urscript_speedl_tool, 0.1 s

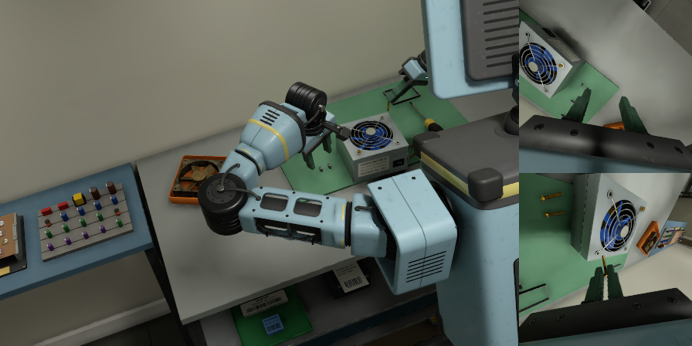R 231 1073 1289, -68 73 -4, -57 -56 -60, 8. L 14 1044 1057, 9 98 16, -72 17 -67, 52. Base. Camera 1235, -9 71 69, 99 13 0

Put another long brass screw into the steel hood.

speedl(in_tool([-0.016, 0.047, 0.029, 0.15, -0.12, -2.10]), a=5) # right
rq_move(242) # right
speedl(in_tool([0.000, 0.000, 0.000, 0.00, 0.00, 0.00]), a=5) # left
rq_move(136) # left
set_base([0.000, 0.000, 0.00])
